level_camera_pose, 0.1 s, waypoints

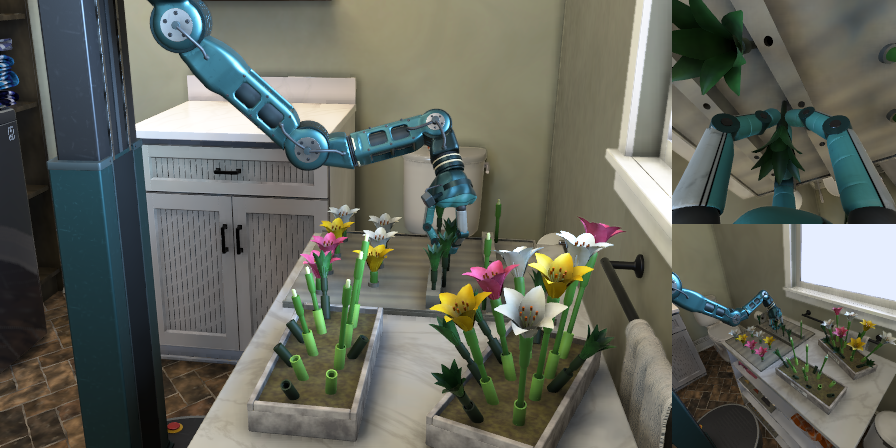R 230 518 1405, 0 100 0, -38 0 93, 7, tips 0 -13 151, 9 5 150, -10 6 151. Base. Camera 585, 0 32 95, 100 0 0
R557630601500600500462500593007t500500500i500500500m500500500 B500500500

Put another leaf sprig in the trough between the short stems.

R557629601500600499462501593000t500511495i486492492m514492492
